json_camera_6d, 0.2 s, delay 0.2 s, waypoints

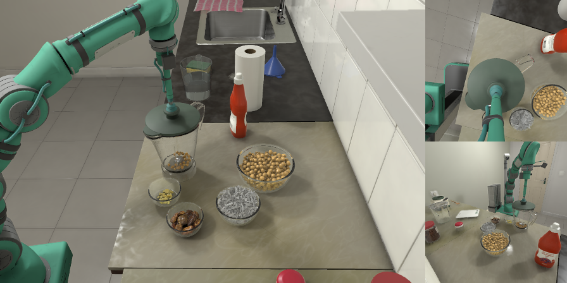R -119 -83 1039, 3 78 63, 91 -28 30, 0. Camera 1809, -3 -78 -63
{"arm": {"position": [-0.119, -0.083, 1.039], "rotation": [-0.406, -0.563, 0.720, 0.913, -0.278, 0.297], "gripper": 0.000}}

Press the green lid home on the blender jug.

{"arm": {"position": [-0.120, -0.079, 1.041], "rotation": [-0.406, -0.557, 0.724, 0.914, -0.258, 0.313], "gripper": 0.000}}
